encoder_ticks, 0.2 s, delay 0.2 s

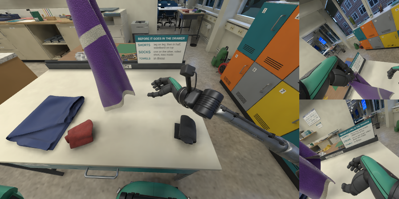R joints 50 44 -52 131 23 -51 112, 495 33 950, 17 87 -47, 98 -20 0, 49, tips 15 15 124, 21 79 126, 4 79 126, -13 80 122, -27 82 110. L joints 126 42 -45 75 91 -99 6, 508 207 1348, 23 -17 -96, -78 56 -28, 0, tips 21 -42 124, 23 -56 127, 3 -46 123, -12 -47 122, -28 -49 109. Torso joints 187. Base. Head 6 36. Camera 172 9 1231, 68 8 -73, 10 -100 -2
2621,2551,1451,3534,2310,1463,3317,49,15,15,124,21,79,126,4,79,126,-13,80,122,-27,82,110,3477,2523,1531,2903,3081,917,2113,0,21,-42,124,23,-56,127,3,-46,123,-12,-47,122,-28,-49,109,187,0,0,2048,2112,2452

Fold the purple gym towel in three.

2591,2456,1433,3540,2173,1372,3383,49,15,15,125,21,78,126,4,79,126,-13,79,122,-27,82,109,3477,2523,1531,2903,3081,917,2113,0,21,-79,103,18,-27,114,5,-39,120,-12,-47,122,-28,-49,109,187,0,0,2048,2111,2453
